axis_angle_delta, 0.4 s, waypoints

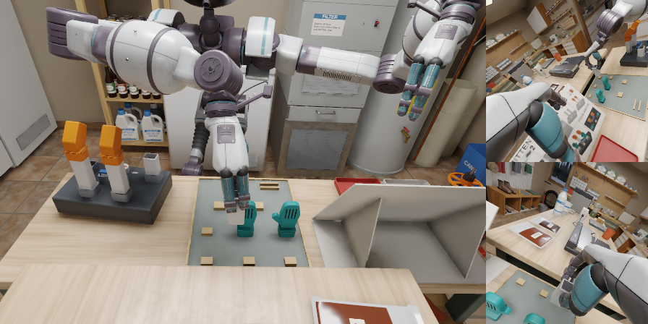R 839 204 188, 1 11 -99, 99 14 2, 22, tips 21 37 152, 33 79 154, 9 79 154. L 621 574 354, 1 0 -100, -91 42 -1, 119, tips 22 14 152, 30 -130 154, 6 -130 154. Base. Camera 1287 248 608, -80 -7 -59, -12 99 5

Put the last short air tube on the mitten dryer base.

right position: -8.9 -11.1 6.9; rotation: -0.11 0.42 -0.90 1.8; gripper: 0.7; thumb: 0.2 2.9 -1.0; index: -0.2 -1.6 -0.5; middle: -0.1 -1.4 -0.6
left position: 0.0 0.0 0.0; rotation: 0.88 0.45 0.13 0.1
base: 0.0 0.0 0.0
